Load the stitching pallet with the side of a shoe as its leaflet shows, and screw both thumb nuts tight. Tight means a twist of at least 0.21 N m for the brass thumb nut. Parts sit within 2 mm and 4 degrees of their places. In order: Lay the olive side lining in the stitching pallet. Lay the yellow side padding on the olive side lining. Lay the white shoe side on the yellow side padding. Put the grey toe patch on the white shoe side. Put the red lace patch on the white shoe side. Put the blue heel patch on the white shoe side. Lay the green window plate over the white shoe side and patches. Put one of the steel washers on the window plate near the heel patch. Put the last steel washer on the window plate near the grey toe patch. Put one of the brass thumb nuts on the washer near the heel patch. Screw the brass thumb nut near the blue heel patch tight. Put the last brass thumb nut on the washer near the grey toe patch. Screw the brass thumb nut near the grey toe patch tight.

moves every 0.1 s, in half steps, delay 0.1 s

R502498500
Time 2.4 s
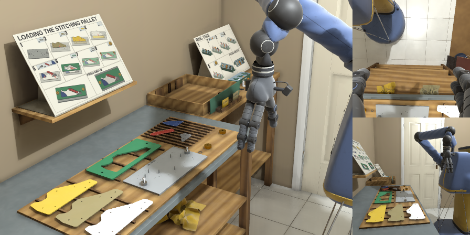C522 R557636551500600500442500419152t500408677i515590678m485590678e578546657

B500502500
B500509501
B501518501
B502526501
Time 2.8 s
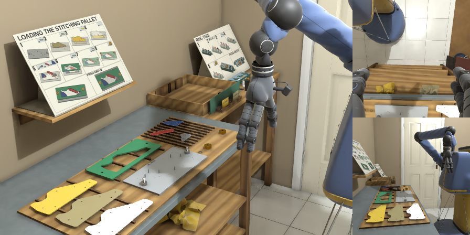C522 R556636549500600500442500419152t500408677i515590678m485590678e577546656

B502534502
B502542503
B502549503
B503555503
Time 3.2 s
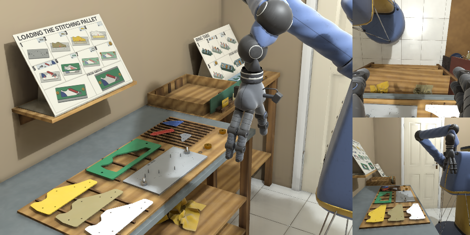C522 R545636535500600500443500418152t500408677i515590678m485590678e568546644

B503559504
B503564504
B503567504
B503568505
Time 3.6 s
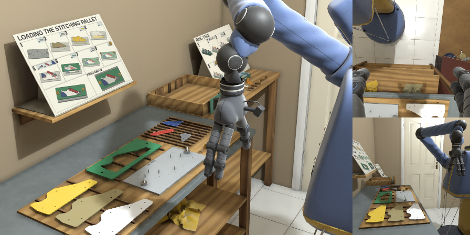C522 R529636513500600500443500418152t500408677i515590678m485590678e551546623

B504568505
B504568504
B503567504
B503563504
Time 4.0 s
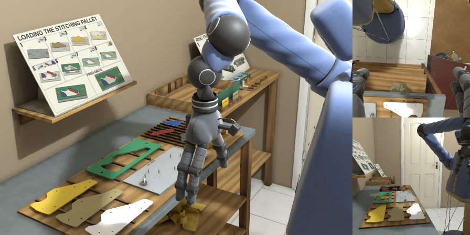C522 R511636487500600500445500417152t500408677i515590678m485590678e531546597

B503560504
B503555503
B503549503
B502541503
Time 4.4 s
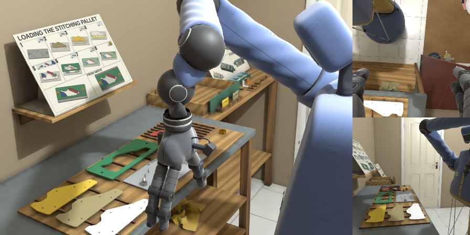C522 R496636465500600500445500416152t500408677i515590678m485590678e515546575

B501533502
B501525501
B501517501
B501509501
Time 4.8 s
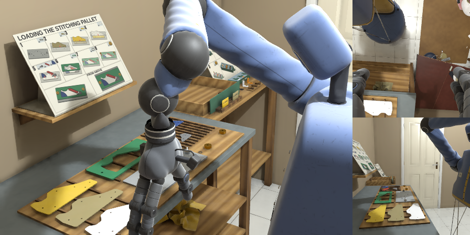C522 R488636453500600500446500416152t500408677i515590678m485590678e505546562

hold
hold
hold
hold
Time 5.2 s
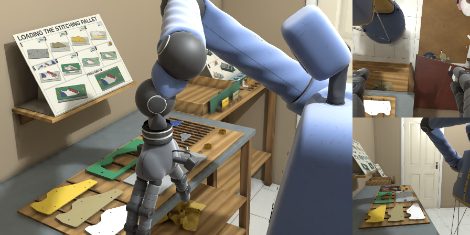C522 R488636453500600500446500416152t500408677i515590678m485590678e504546560

R490508517500492500500t500501500i500499500m500499500e513486517
R476516537500484500500t500510500i500490500m500490500e527468534
R465524558500476500500t500512500i500488500m500488500e544450545
R458530572500468500500t500511499i500489499m500489499e555440546
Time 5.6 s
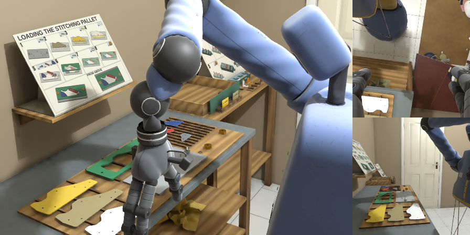C522 R484639458500600501453501412146t500415677i515583679m485583679e506542563

R452534580498464500500t500508499i500490499m500490499e538466554
R450534581498464500500t500506500i500489500m500489500e515498558
R446536582498464500500t500506500i500488500m500488500e504512559
R448536579500466500500t500506500i500488500m500488500e503512553
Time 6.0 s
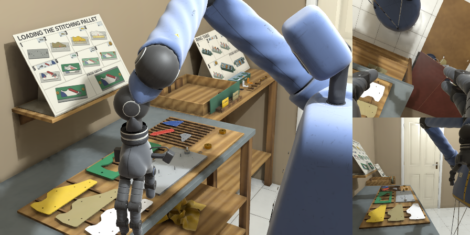C522 R473647476501600500479500402121t500426677i515569678m485569678e514535574

R450536581500466502500t500507500i500488500m500488500e504510549
R450536579500464502500t500508500i500488500m500488500e503510545
R448536581500464502500t500509500i500495500m500495500e499518546
R448536579500464502500t500509500i500495500m500495500e493528547
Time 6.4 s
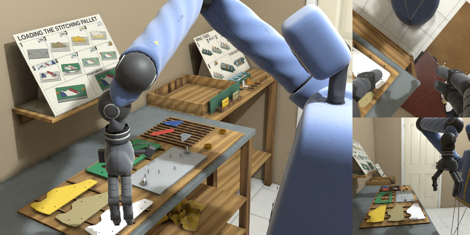C522 R461656494501600500507500400098t500434677i515555678m485555678e515537584

R448536581500464502500t500509500
R448536581500464502500t500499500i500498500m500498500
R450536579500466502500t500505500i500492500m500492500
R448536579500466502500t500503500i500499500m500499500e501512522
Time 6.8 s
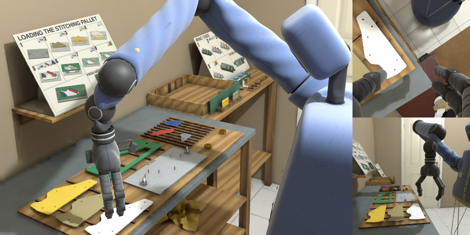C522 R449664512501600499534499406088t500441677i515552678m485552678e515542594

R448536579502464501500t500505500i500501500m500501500
R450536579502464501500t500503500
R448536579500464502500
R448534579500466502500e496516516
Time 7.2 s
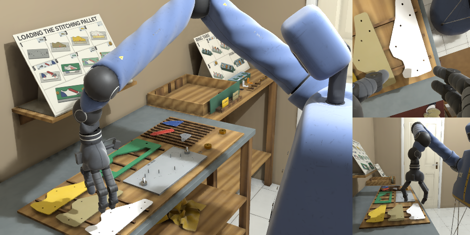C522 R437673530502600499559499419082t500446677i515551678m485551678e514545599

R449534577500466502500e494514510
R452534572500466502500e492516508
R460528562500472502500
R467522550500478502500
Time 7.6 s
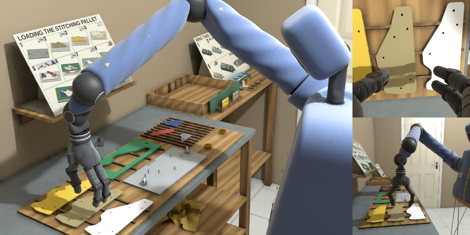C522 R426681547502600499578498437082t500447677i515551678m485551678e513549601

R478514534501484504500
R486508520501490504500
R494502508502496501500
hold
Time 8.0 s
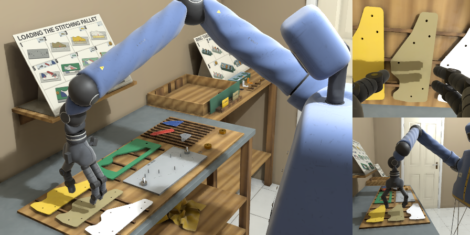C522 R421684555501600499584499446082t500447677i515551678m485551678e512551603

hold
R501498498
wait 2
R501496496
R500496494
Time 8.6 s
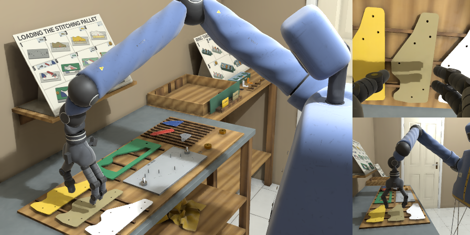C522 R421684555501600500584499446082t500447677i515551678m485551678e512551602

hold
hold
hold
R506516499
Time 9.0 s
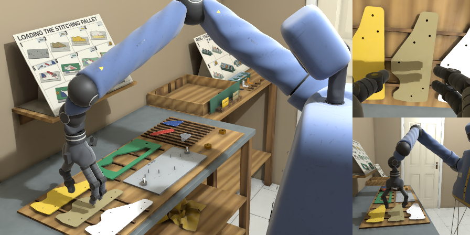C522 R421684554501600500584499446082t500447677i515551678m485551678e512551602

R510534500
R508534500
R506524499
R503516497
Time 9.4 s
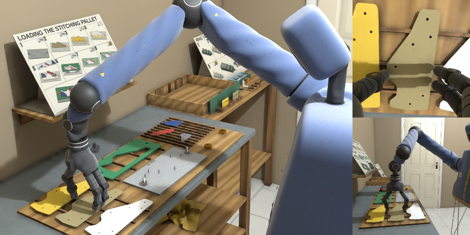C522 R422690554501600500584499446082t500447677i515551678m485551678e511554604

R501512498t500504500i500496500m500496500
R501508498t500505500i500495500m500495500
Rt500505500i500495500m500495500
Rt500505500i500495500m500495500
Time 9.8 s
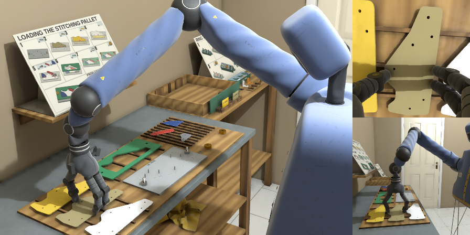C522 R423693554501600500584499446076t500450677i515549678m485548678e510556604

Rt500505500i500495500m500495500
Rt500505500i500495500m500499500
R500500498t500504500i500497500m500497500
Rt500510498i500493499m500493499
Rt500516497i500488498m500488498
Rt500517497i500486498m500486498
hold
Ri500487498m500487498
R500496498
R501490498t500516497e501496496
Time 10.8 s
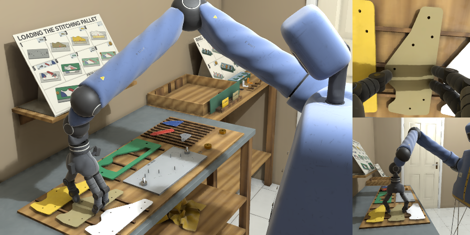C522 R423693554501600500584499446072t500452677i515547678m485547678e510556604

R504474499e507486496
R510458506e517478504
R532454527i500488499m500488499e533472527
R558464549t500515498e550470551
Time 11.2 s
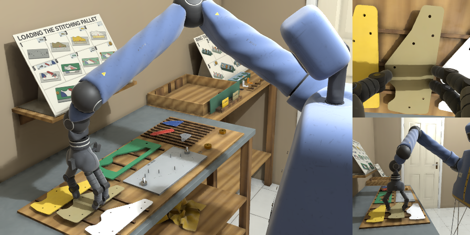C522 R424688555500600500584500446072t500452677i515547678m485547678e512552604

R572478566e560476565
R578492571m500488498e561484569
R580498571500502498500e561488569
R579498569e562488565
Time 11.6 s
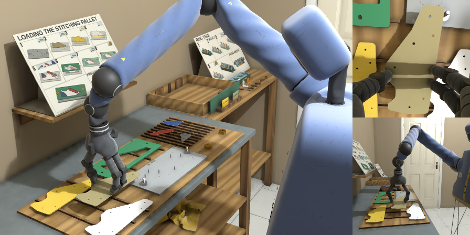C522 R438683569500600500584500446072t500453677i515547678m485547678e526546618

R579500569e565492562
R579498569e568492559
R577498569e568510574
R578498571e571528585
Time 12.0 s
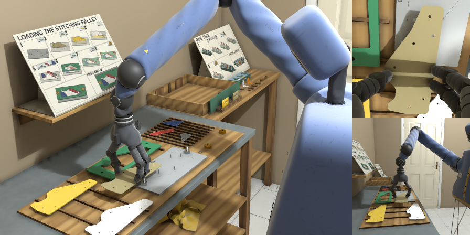C522 R456683585500600499584500445072t500452677i515547678m485546678e542543632

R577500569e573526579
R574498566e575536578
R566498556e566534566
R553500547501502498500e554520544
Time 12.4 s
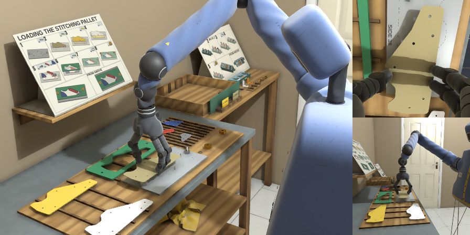C522 R473683601500600499584500445072t500452677i515547678m485546678e559548651

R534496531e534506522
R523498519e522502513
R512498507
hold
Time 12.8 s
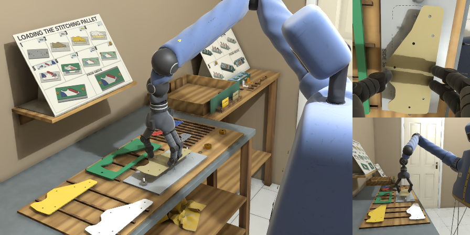C522 R481684609500600499583499445072t500452677i515547678m485546678e569550657

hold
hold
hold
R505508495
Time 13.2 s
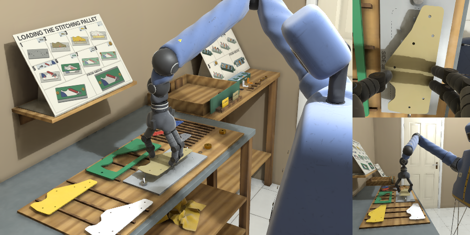C522 R482684609501600499583499444072t500452677i515547678m485546678e569550657

R509518494500498500500
R507518494
R503512495
R503510495
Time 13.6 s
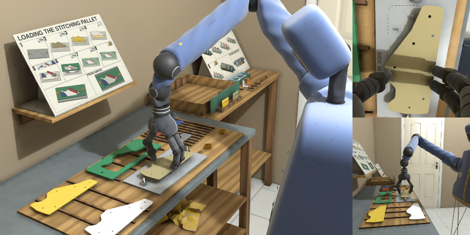C522 R483687608501600499584499445072t500452677i515547678m485546678e568552658

R501508498
R501508498
R501512498e496528516
R501516498e495538522
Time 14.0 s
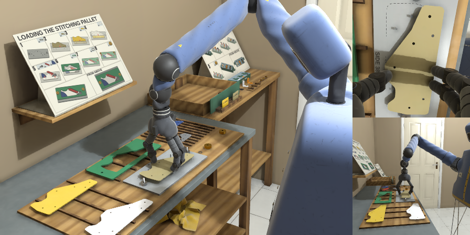C522 R483689608501600499584499445072t500452677i515547678m485546678e567553659

R500520498e495538522
R500520498e495528514
Re496520509
hold
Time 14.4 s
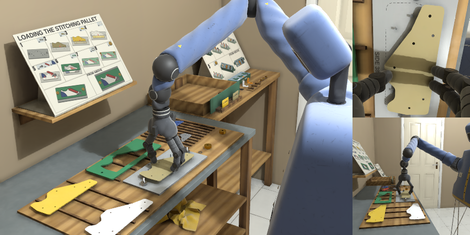C522 R483689608501600499584498445071t500453676i515547678m485546678e567558661

hold
R501510498
R501500498
R501490498
R501480498
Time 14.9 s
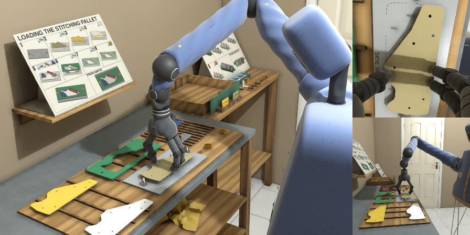C522 R483689608501600499584498445071t500453676i515547678m485546678e567558662

R501474496
R501478496
R501486498
hold
